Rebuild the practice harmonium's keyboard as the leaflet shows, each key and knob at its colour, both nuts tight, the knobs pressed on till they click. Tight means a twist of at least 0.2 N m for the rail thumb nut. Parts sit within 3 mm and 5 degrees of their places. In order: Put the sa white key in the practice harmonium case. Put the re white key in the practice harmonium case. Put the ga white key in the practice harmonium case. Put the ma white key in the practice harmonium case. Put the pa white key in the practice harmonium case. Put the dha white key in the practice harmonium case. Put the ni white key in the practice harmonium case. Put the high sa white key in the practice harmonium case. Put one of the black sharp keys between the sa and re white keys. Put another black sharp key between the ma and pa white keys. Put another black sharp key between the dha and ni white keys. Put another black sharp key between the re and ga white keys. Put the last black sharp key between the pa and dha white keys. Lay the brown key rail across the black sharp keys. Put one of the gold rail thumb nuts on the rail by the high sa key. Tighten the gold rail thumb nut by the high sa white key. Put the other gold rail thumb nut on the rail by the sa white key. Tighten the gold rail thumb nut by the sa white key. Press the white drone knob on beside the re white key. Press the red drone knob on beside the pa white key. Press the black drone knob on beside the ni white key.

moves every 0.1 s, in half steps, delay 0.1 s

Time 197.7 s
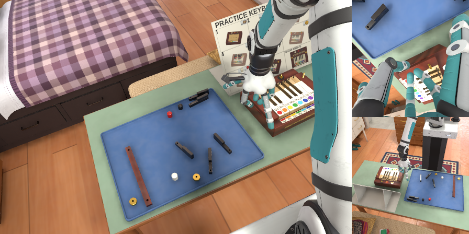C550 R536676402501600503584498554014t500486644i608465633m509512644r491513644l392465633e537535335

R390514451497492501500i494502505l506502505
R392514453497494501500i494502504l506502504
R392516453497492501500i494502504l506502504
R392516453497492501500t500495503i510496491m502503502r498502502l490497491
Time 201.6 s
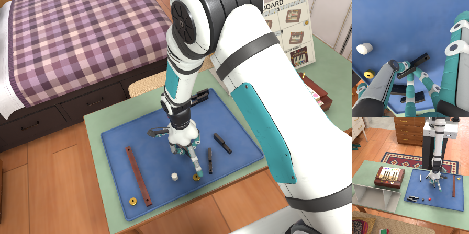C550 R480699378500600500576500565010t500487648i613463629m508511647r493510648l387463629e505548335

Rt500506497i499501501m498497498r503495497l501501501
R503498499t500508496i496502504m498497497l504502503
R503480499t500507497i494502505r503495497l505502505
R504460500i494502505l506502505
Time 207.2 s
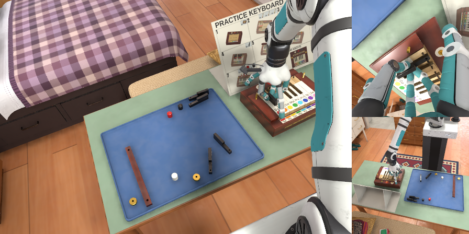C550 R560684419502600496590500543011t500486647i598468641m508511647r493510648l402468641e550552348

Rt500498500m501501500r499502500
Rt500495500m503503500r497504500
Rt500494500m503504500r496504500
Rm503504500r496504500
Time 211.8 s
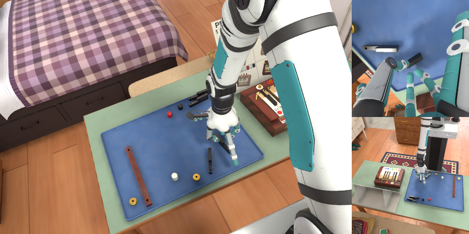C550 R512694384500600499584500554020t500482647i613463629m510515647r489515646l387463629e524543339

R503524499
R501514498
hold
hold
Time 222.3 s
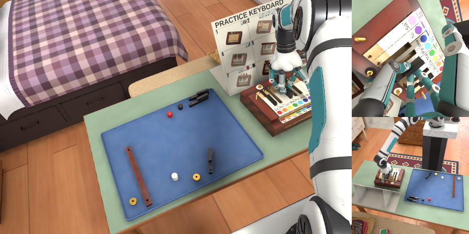C550 R574684425508596474408497460010t500488647i597468640m507511647r492511646l404469641e555572356

hold
hold
Rt500503498m499498499r500498499
R499510497t500500499m500501500r500501500l499500500
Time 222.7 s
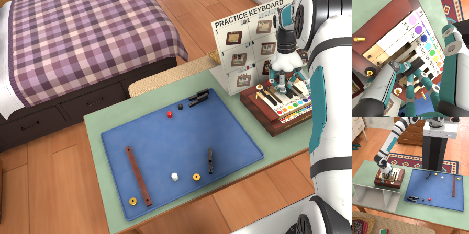C550 R574684425508596474408496460010t500487648i597468640m507510647r492511646l404468641e555572356

Rl499500500
Rt500499500m501501500r499501500l499500500
Rm501501500r499501500l499500499
Rt500499500m502501500r499502500
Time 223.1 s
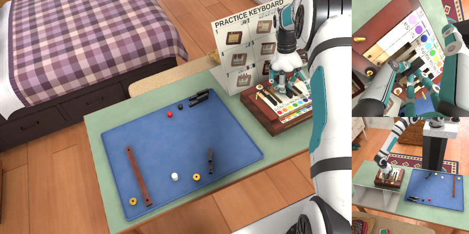C550 R574684425508596474408497460013t500486647i597468640m508512647r492512646l404469642e555572356

Rt500497500m502502500r498503500
Rr497503500
Rr498502500
hold
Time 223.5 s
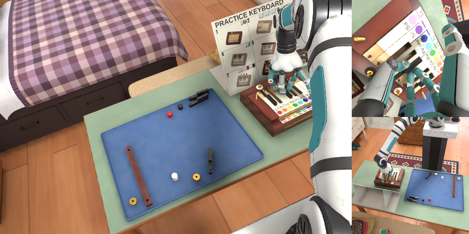C550 R574684425508596474408497460018t500483647i597468640m510514647r490514646l404469641e555572356

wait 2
R499508497r500500501
R499504497
R499500497
R500494496
R501492496
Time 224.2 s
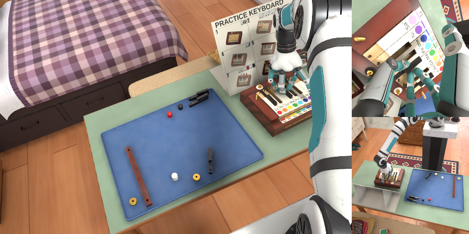C550 R574683425508596473408496460018t500483647i597468640m510514647r490514647l403468641e555572356

Ri501500499r501499500l499500499
R501500498500500500500i508498495l492497495
Ri509497494l489496492
Ri509497494l489496492
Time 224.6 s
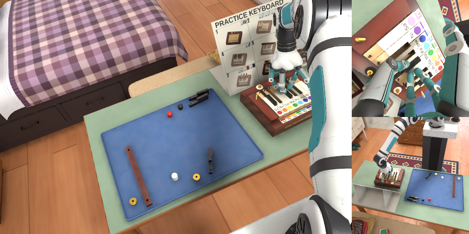C550 R574683425508596472408496460018t500483647i603467637m510514647r491514647l397466637e555572356

R499490497t500499500i507498495m501501500r499501500l491497493
R499472497i506498495l494498495
R486460486502502501500i506498495
R463460468504506501500l498500498
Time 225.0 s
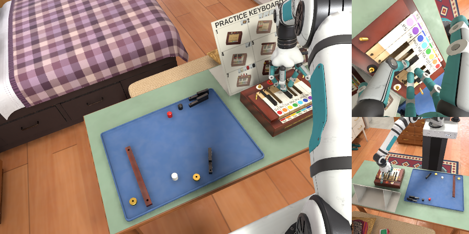C550 R573677424507596473408496461020t500482647i610464631m510515647r490514647l389463630e554567354

R440472451506512500500
R422490437508516501500l499500499
R410502428509516504500
R409506426510516502500
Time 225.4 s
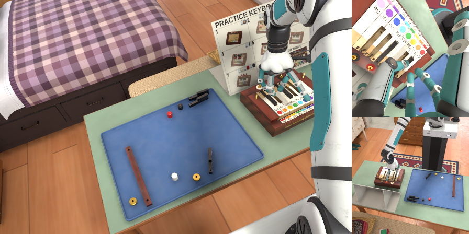C550 R556674412504598478404497471020t500482647i613463629m511515647r490515647l387463629e548549346

R409508426510518502500
R408510428510518502500
R408512428510516502500
R409514426510516502500
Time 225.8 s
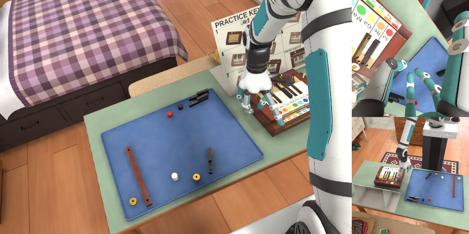C550 R536676396501599486401499483020t500482647i613463629m511515647r490515647l387463629e538538337

R411516426510518502500
R410518428510518502500
R410520428508516501500
R412522429509516499500
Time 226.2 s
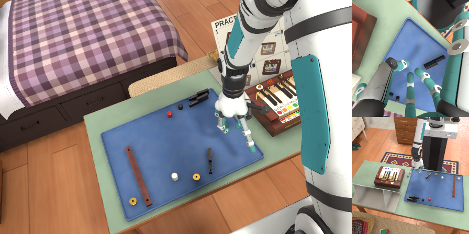C550 R515680380500600494400499496020t500482647i613463629m511515647r490515647l387463629e528532330

R422522437509514499500
R435526447506512500500
R456530464504508501500
R479532481502504501500
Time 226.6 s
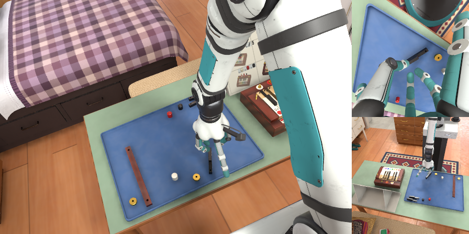C550 R501685369500600500400500506020t500482647i613463629m511515647r490515647l387463629e518532327

R494526493
R501514498
R503504499
hold
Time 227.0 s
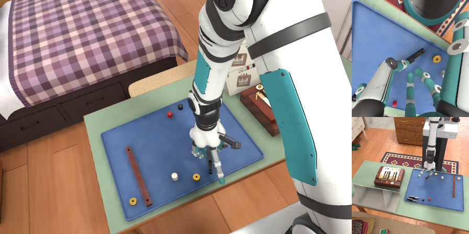C550 R500689368500600500400500506020t500482647i613463629m511515647r490515647l387463629e517534329

hold
hold
hold
R503502499
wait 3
R502514501
R502526501
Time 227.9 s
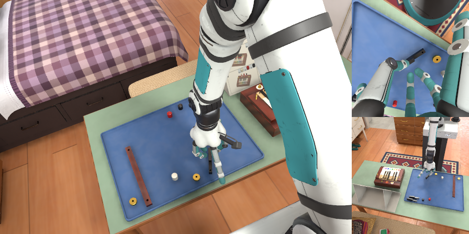C550 R500689368500600500400500506020t500482647i613463629m511515647r490515647l387463629e517535330

R503534499
R503536499
R500532500502502501500
R500524500
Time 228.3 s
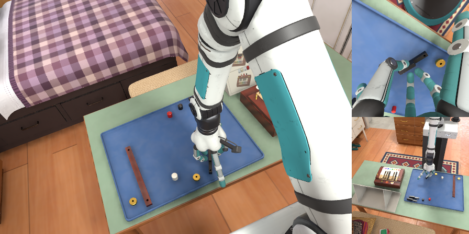C550 R500696368500600500400500506020t500482647i613463629m511515647r490515647l387463629e515540334

R501514498
hold
hold
Rt500503500m499498500r501498500
Rt500506500m497495500r503495500
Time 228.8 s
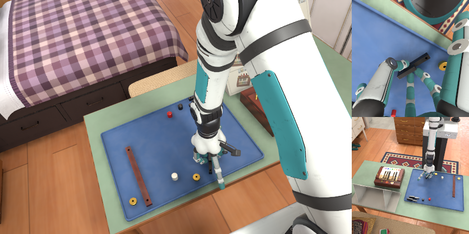C550 R500699368500600500400500507020t500482647i613463629m511515647r490515647l387463629e514541335

R503502499t500506500
Rt500507499m496495499r503495499
Rt500502499r501498499
Rt500505497i499501501m498497498r502497498l502500501
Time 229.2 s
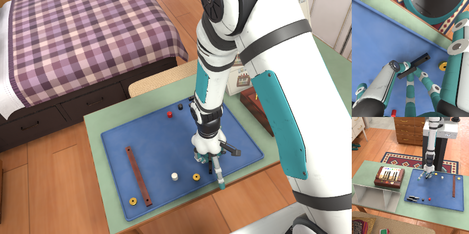C550 R500699368500600500400500507011t500487648i613463629m508511648r492511647l387463629e515541335

R501498498t500506496i494502505m498496497r503496497l506502505
R501480498m498495497r503495497l506502505
R504460501500502500500t500506497i494502505l505502504
R521446512500516500500i494502505l505502504
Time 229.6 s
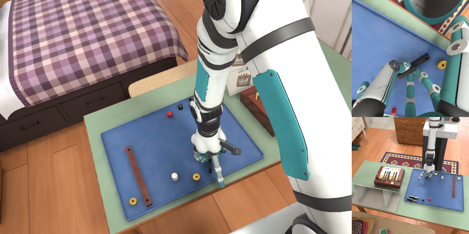C550 R500694368500600500400500508010t500488647i607465634m507511647r493511647l393465634e516538332

R541442527500534500500i494502504l505502504
R565452547500558500500i494502504
R586466561500576500500i494502504l504501503
R596474568500584500500l505501503
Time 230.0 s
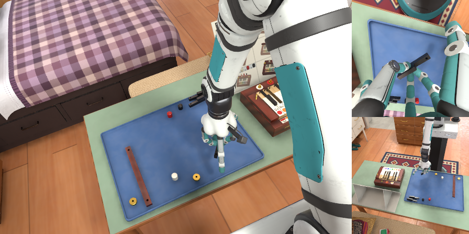C550 R514683378500600501412500547010t500488647i601467638m508511647r493511647l398467637e526532330

R598476568501586498500
R597480570501588498500r502495498l504501502
R597482570501588498500
R598484568501586498500
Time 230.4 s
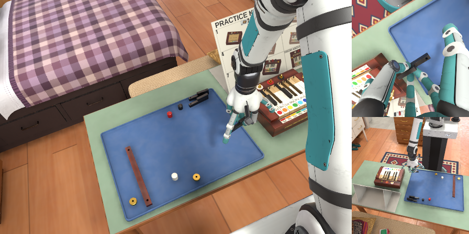C550 R535678394500600500461500592010t500488647i598468640m508511647r493511647l402468640e538534334

R598484568501586498500
R598486568499586497500
R598490568499588497500
R597492570501588498500
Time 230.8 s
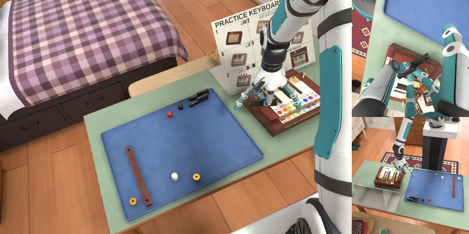C550 R557675410501600499527501596010t500487647i598468640m507511647r493511647l403468640e549541339

R595494569501586498500
R593496564501582498500
R586498560501576498500
R569506549501562498500
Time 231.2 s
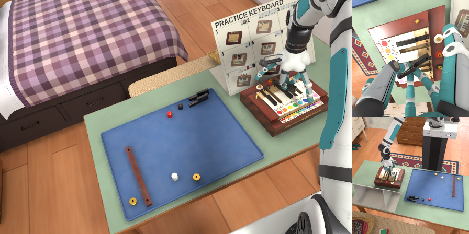C550 R577674425501600497579501562010t500487647i598468640m507511647r493511647l403468640e558552346

R551514535501546498500
R529524520501528498500m499495498r501495498
R512528507501512498500
R502520501
